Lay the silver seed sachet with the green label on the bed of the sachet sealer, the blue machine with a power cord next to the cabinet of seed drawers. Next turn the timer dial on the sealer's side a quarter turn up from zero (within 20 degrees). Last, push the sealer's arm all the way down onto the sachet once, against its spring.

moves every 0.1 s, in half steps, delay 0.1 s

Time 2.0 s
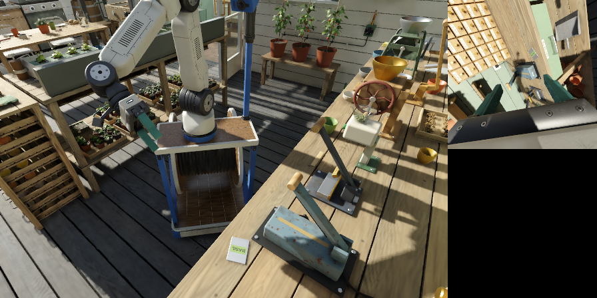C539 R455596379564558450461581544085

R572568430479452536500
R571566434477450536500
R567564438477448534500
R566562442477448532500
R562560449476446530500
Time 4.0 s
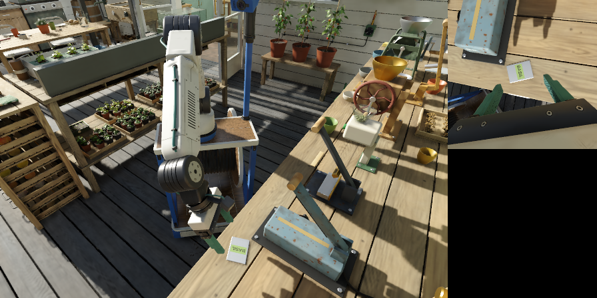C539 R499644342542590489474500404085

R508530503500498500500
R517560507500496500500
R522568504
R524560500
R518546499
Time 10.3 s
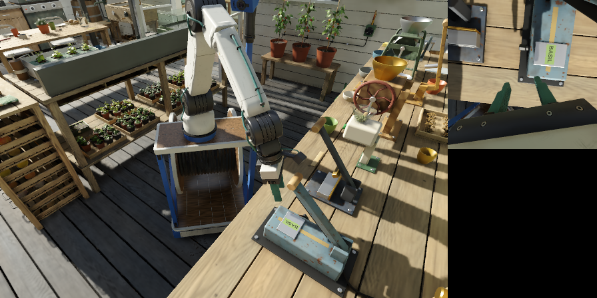C539 R542639376526595485470494405049

R546508518504468520500
R545510514506470520500
R543512509506472522500
R543512507506472522500
R540512501506470520500
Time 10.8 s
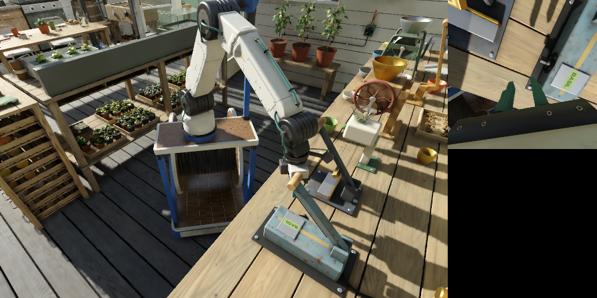C539 R554642380510599495500495400032

R536514495508470519500
R532514493508472521500
R529514490506472522500
R525514486506470520500
R519516482506470520500
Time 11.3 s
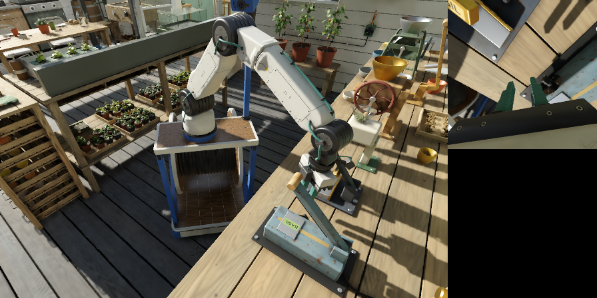C539 R563646378490599502529505404032

R514514481506470522500
R508514479506470522500
R502516480504470520500
R498516478504472520500
R494516476504470520500
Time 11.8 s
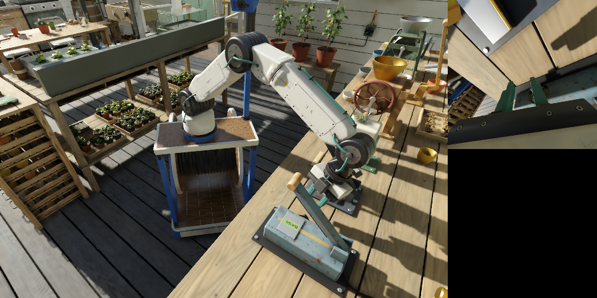C539 R566650372470595501553518417032

R488516475504470520500
R484514477506470520500
R482516479506472520500
R482514481503474518500
R483512485503478516500
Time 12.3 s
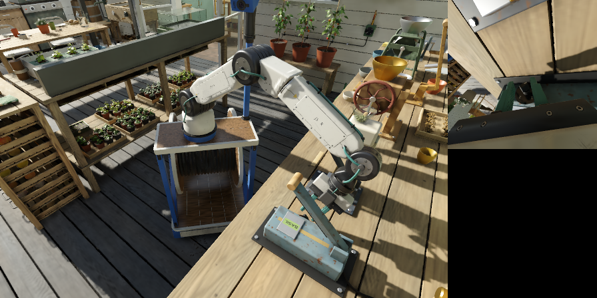C539 R562655366453588496569533435032

R487508491503484512500
R491506493503490508500
R494502497500494504500
R498500500500498502500
hold
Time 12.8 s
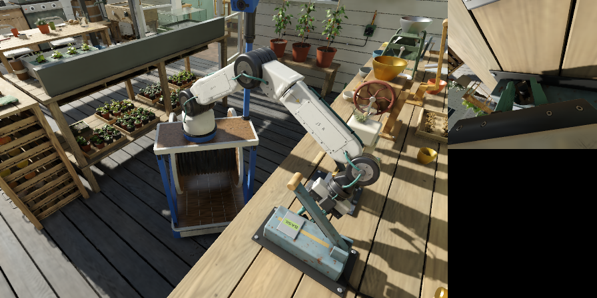C539 R559656364447584491573541445032

R500502500
R498500500500500500477
hold
hold
hold
hold
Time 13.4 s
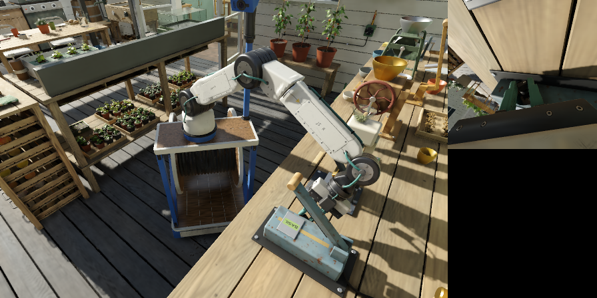C539 R559656364446584492573541445020

hold
R500500500498500498500
R500500500493500489500
R500500500486500481500
R500502500482500475500
R500502500480500472500
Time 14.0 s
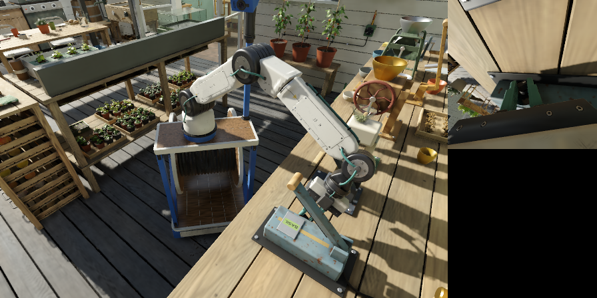C539 R559656364453587487575532443020

R500502500480500472500
R500502500480500472500
R500502500481500469500
R500500500481500469500
R500500500483498469500
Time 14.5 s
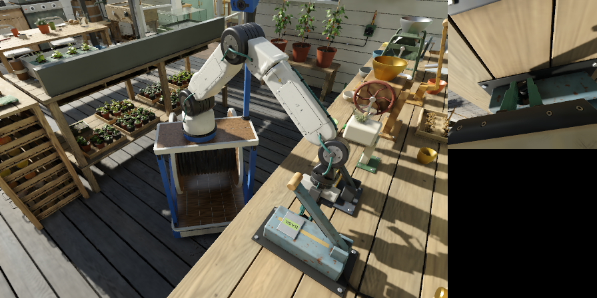C539 R560657363477592468579498439020

R500500498483498469500
R500500498481500469500
R500500498480500472500
R500500498480500476500
R500500498480502480500
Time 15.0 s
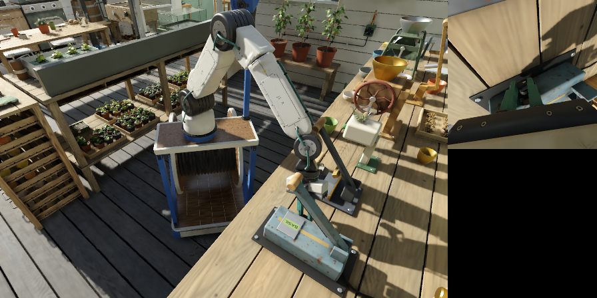C539 R560656363503587451574465443020

R498500498483502485500
R498500498485504489500
R498500498485504491500
R498500498487504491500
R498500498489502491500
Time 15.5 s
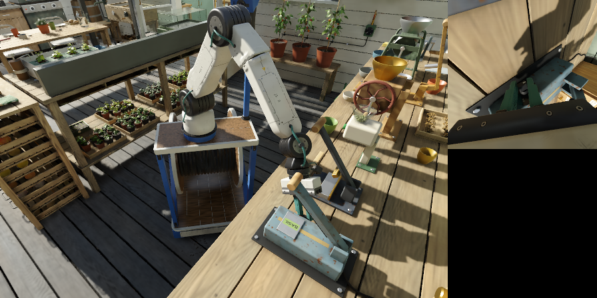C539 R561656363514577437567446449020

R498500498489502491500
R498500498489502491500
R498500498489502491500
R496500498487502489500
R498500498487502487500
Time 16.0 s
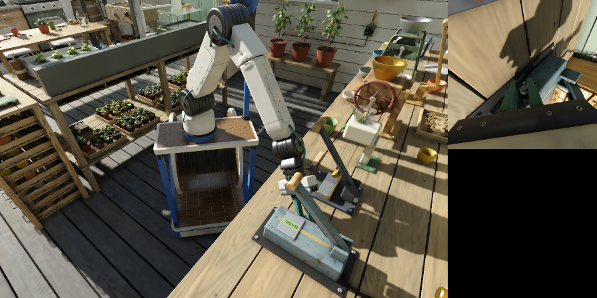C539 R561656363521569430561435454020

R498500498485502485500
R498500498485504483500
R498498498482504481500
R498498498485504483500
R498500500491502491500
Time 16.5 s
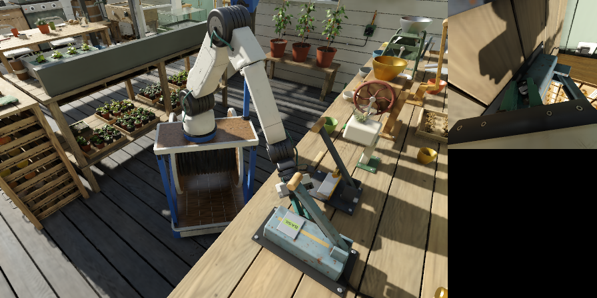C539 R561656363529554421548421463020

R498500500496502496500
hold
hold
R498500500498502500510
R498500500500502500508
hold
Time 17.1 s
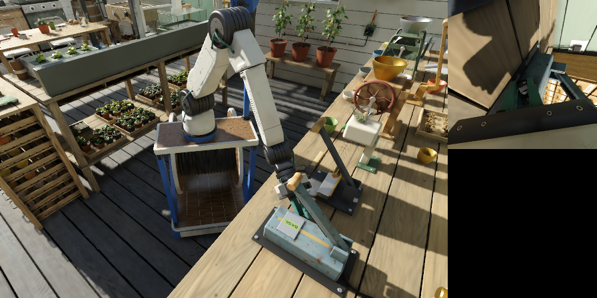C539 R561656363531550419544417466020

hold
R498498502500500502500
R496484522504498506500
R495470543511498511500
R495468541513496515500
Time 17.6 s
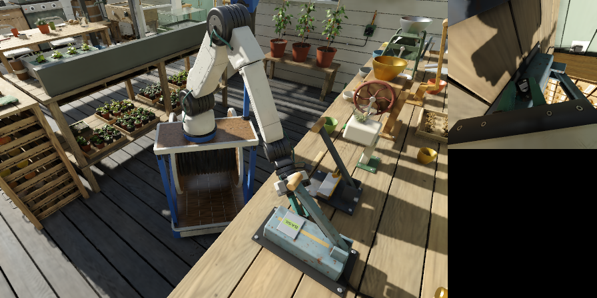C539 R560653366530553420547419464028

R496474530515496517500
R498480520515498513500
R501486512511498509500
R500494506506498505500
hold
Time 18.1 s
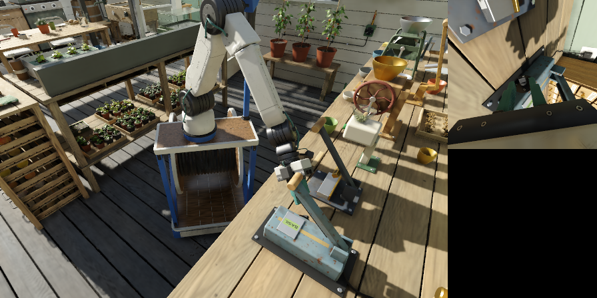C539 R560648373525565428557430456028

hold
hold
R500484500498500502485
R498466502498500504500
R496454504500502506500
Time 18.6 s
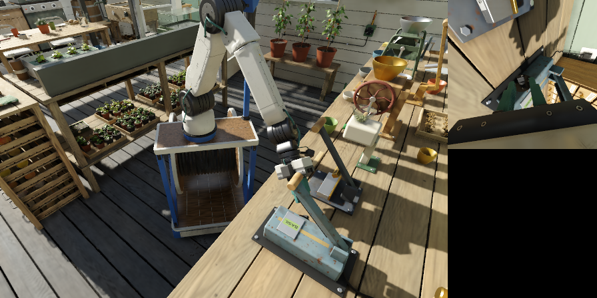C539 R560645373524565428558431457028

R496450502503502508500
R494448500503502508500
R492450501503502508500
R492450499505502508500
R490448497507500507500
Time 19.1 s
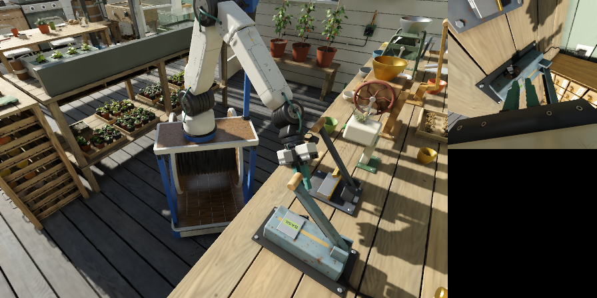C539 R558631373518569430562436454013

R488446495509500507500
R486444495509500507500
R481442492511500509500
R479436488515498509500
R476430482519498510500
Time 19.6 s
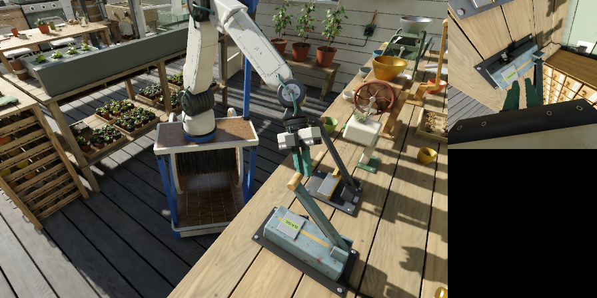C539 R554615371513576436566445448013

R472428474523498512500
R471434468529496512500
R471444464533494511500
R473460464533492511500
R477474466533492509500
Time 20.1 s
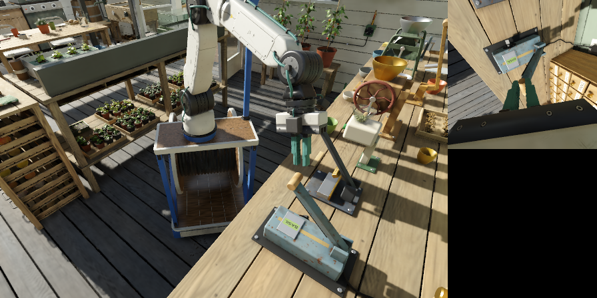C539 R546598363507591459573467440013

R481490467535494507500
R486504471535494507500
R490516479531494508500
R493522487527494506500
R495524492522496504500
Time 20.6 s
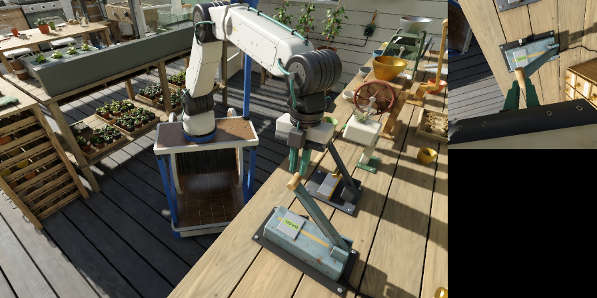C539 R542598356502599489578492438013

R498524498516496503500
R496524504508498501500
R493526507500500498500
R485530511496500494500
R477542516493500491500
